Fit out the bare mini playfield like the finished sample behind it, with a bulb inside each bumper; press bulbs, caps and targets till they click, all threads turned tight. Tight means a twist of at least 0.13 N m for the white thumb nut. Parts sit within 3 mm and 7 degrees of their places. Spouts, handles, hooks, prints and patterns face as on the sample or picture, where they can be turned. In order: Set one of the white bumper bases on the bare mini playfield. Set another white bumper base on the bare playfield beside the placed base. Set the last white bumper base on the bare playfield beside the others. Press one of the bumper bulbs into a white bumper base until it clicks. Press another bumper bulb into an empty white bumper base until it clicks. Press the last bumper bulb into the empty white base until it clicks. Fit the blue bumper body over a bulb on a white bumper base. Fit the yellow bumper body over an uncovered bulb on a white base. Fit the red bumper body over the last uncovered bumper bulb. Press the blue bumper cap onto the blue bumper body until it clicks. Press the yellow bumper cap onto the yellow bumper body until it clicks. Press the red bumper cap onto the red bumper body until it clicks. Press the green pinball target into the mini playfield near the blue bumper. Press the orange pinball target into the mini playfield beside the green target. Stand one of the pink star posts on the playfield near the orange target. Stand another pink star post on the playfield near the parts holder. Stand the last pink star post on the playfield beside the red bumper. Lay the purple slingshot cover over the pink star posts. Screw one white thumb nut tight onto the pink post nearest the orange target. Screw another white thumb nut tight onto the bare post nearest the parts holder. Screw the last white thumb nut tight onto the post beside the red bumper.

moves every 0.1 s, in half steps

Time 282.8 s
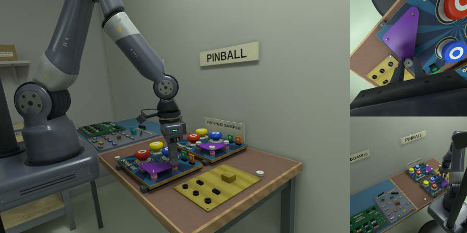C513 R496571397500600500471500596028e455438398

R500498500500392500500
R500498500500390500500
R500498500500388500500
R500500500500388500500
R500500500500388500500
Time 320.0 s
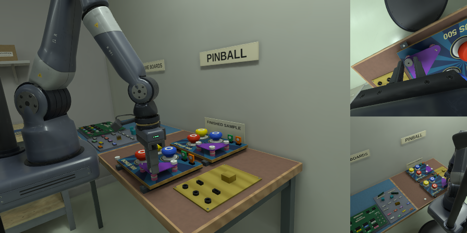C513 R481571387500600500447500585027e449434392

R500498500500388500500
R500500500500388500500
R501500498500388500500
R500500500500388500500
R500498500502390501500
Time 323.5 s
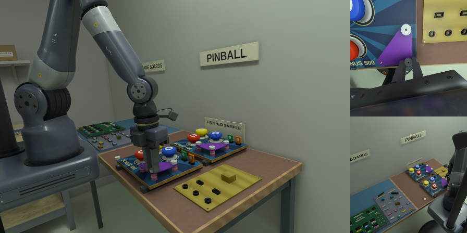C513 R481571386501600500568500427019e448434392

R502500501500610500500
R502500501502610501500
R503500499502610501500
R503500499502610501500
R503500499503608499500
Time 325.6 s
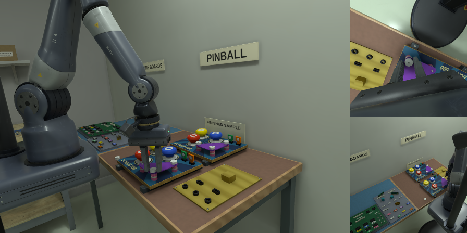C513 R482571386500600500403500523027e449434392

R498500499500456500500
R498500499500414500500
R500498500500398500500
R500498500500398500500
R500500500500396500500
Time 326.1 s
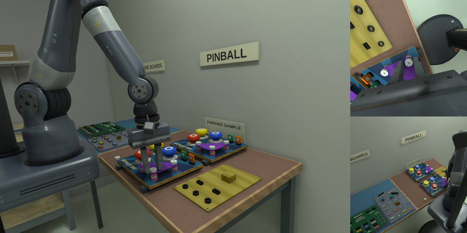C513 R482571386500600500411500455027e449434392

R500500500500394500500
R500500500500396500500
R498500499500396500500
R498500499500396500500
R500496500500402500500
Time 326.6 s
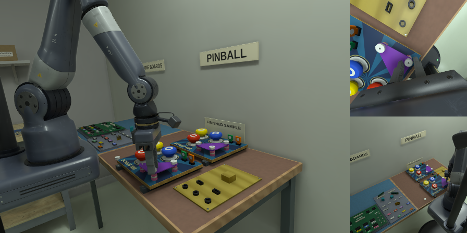C513 R482571386501600501497501400027e449434392

R500486500499440502500
R497474503499476502506
R488472514500482500500
R476476531500472500500
R462484549500466500500
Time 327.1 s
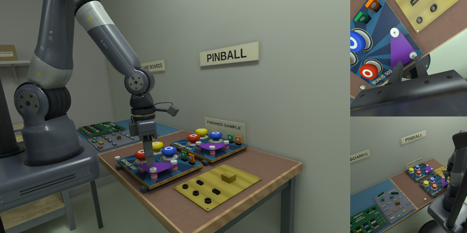C513 R479565390500600500525500403033e442431394

R455488561500464500500
R450492568500464500500
R448494569500464500500
R448498569502462501500
R449500570502462501500
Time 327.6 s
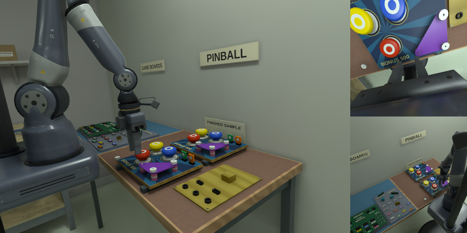C513 R464563410500600500560500420033e432427403

R449502572502462501500
R449504572502462501500
R448506569502462501500
R448510569502462501500
R449514570502464501500
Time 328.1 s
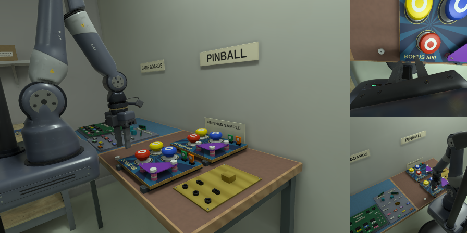C513 R450565429500600500584500446033e427427412

R451516571500464500500
R450522568502462501500
R454528563502462501500
R464534550502464501500
R473538539502464501500
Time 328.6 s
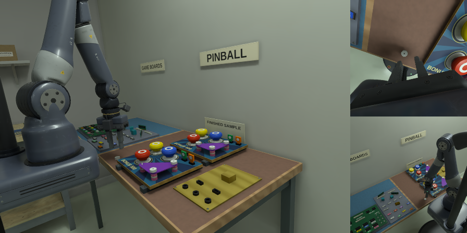C513 R438573445500600500598500478033e427431428

R485534522502464501500
R494524508500468500500
R499512502500480500500
hold
hold
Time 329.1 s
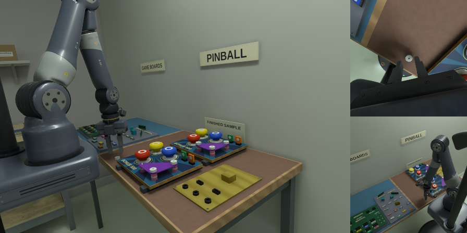C513 R437577447500600500600500497033e429435436

R503510499
R503522499
R501524498
R500520500
R500514500
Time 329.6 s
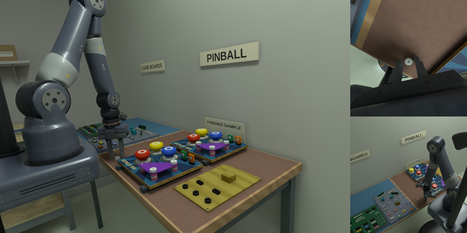C513 R437582447500600500600500497033e433439442

R501510498502500501467
R501506498
hold
hold
hold
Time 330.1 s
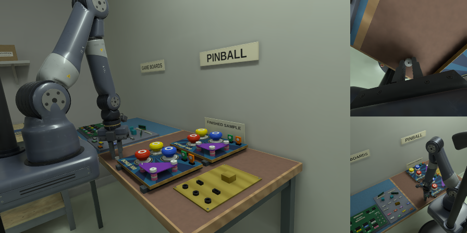C513 R437583447500600501600500497019e435440443

R499490497
R502478496500498500500
R506466490500486500500
R512456481500472500500
R521452470500466500500
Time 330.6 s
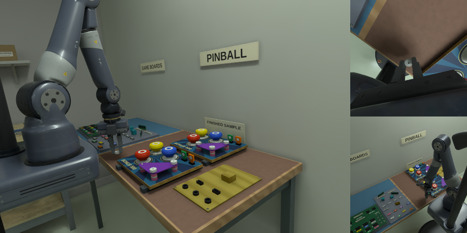C513 R438577445500600501600500508019e431434434

R528454459498464499500
R533460453498464499500
R537466448498464499500
R540472445500462500500
R540476445500462500500
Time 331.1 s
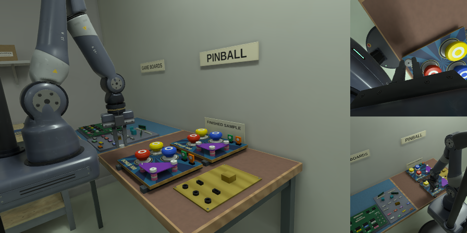C513 R448566431500600501590500544019e427427416

R541482443498462499500
R543486444498462499500
R543488442498460499500
R543492442498460499500
R543498442500462500500
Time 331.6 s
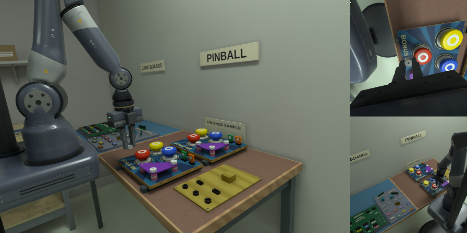C513 R460562416500600500569500573019e427426406

R543502442500462500500
R540506445498462499500
R538510451499462497500
R531514461501462498500
R523518471500464500500
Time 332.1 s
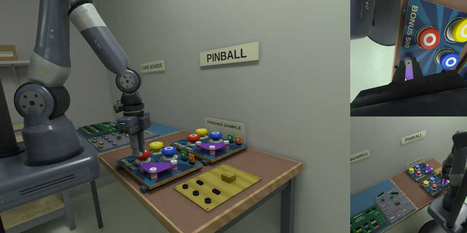C513 R470565403500600501539499592019e435428401

R511518483498464499500
R506514492498468499500
R502508496500480500500
hold
hold
hold
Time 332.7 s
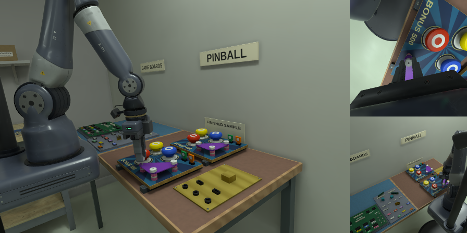C513 R471568401500600500522500598019e440430400

R499506502
R499512502
R500512500
R500510500
R500508500
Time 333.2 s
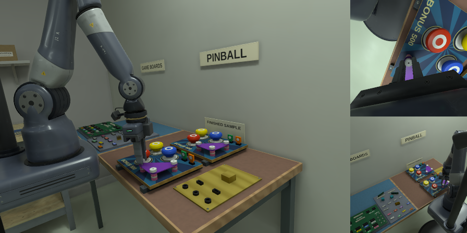C513 R471569401500600500522500598019e443431400

R500510500
hold
hold
R499504502500546500500
R499504502500592500500
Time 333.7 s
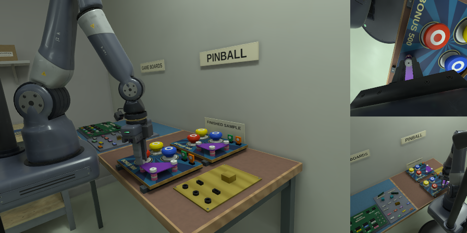C513 R471570401500600501543499590019e444432400

R499504502500610500500
R499504502500612500500
R499504502499612502500
R499504502499612502500
R499504502499614502500
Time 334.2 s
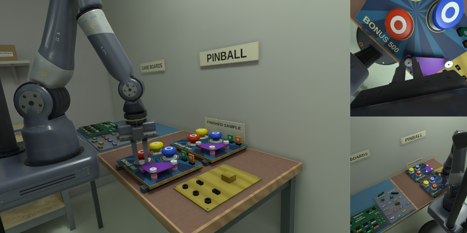C513 R471570401501600500600499509019e444432400

R500504500500614500500
R500504500501614503500
R500504500501614503500
R500504500501612503500
R500504500502612501500
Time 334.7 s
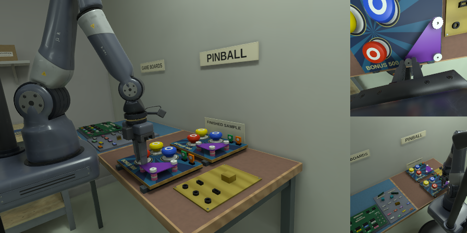C513 R471570401501600500558500418019e444432400

R500504500502612501500
R500504500502614501500
R500504500502614501500
R500504500502612501500
R500504500502614501500
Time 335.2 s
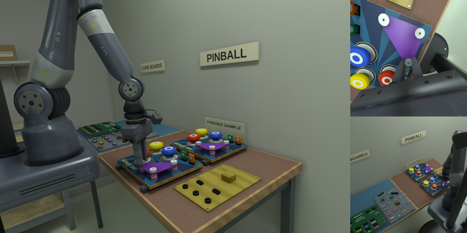C513 R471570401501600499468500405019e444432400

R500504500502612501500
R500504500502612501500
R500502500503614499500
R500502500503614499500
R500502500501612498500
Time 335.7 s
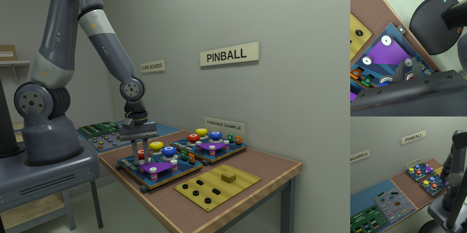C513 R471570401499600500400499491019e444432400

R500502500502612496500
R500502500502612496500
R500502500501612498500
R500502500501612498500
R500502500499612497500
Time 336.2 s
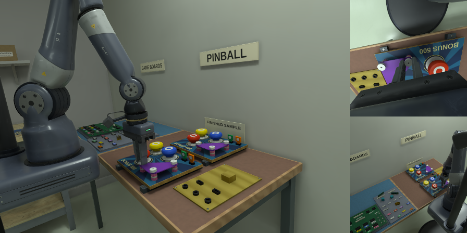C513 R471570401499600501441499581019e444432400

R500502500499606497500
R500502500499568497500
hold
hold
hold
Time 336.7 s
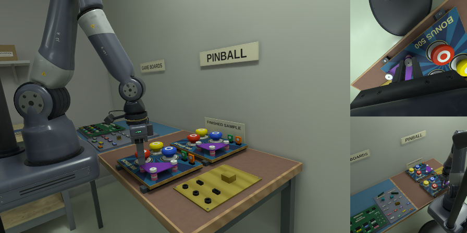C513 R471570401499600501478499597019e444432400

R500502500498456499510
R500502500498408499508
R500502500499388497500
R498500499499388497500
R498498499501388498500
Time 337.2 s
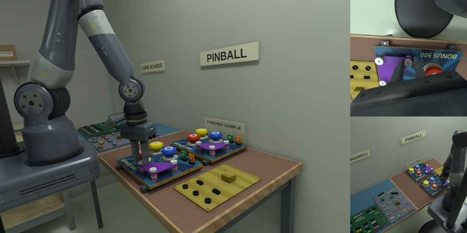C513 R471571401500600500412500547027e444432400

R500498500500390500500
R500500500500388500500
R500500500500388500500
R501500498500390500500
R501498498500388500500
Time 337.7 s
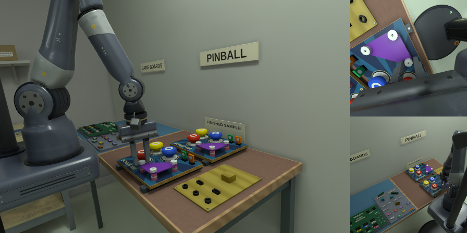C513 R471571401500600500415500448027e444432400

R500500500500388500500
R500500500500388500500
R500500500500388500500
R500498500500390500500
R500498500500390500500
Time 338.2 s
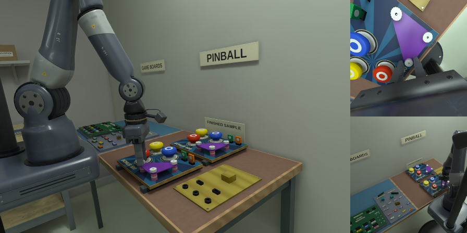C513 R471571401500600500502500400027e444432400

R500500500500388500500
R500500500500388500500
R498500499500388500500
R498500499500388500500
R500500500500390500500
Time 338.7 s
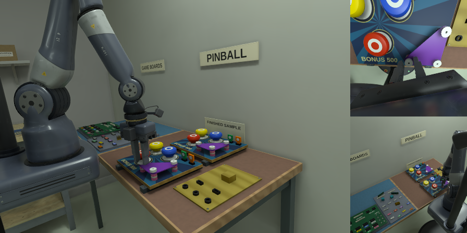C513 R471571401500600500587500452027e444432400

R500498500500388500500
R500498500500388500500
R501500498500388500500
R501500498500388500500
R500500500500388500500
